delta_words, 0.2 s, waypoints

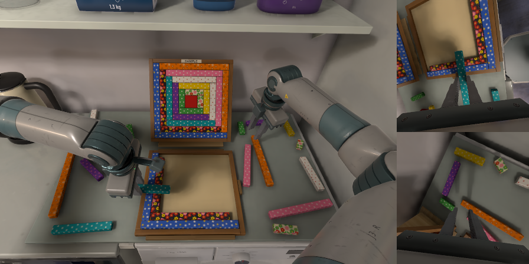R 215 568 595, -7 96 25, 40 26 -88, 33. L -156 566 359, 1 97 26, -3 26 -97, 21. Base. Camera 1492, 2 70 72, 100 -2 0

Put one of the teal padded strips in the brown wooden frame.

R right 9 down 6 away 75 tipnear 1 cw 12 tipright 2 L right 79 down 4 near 33 ccw 1 close 12 B500500500
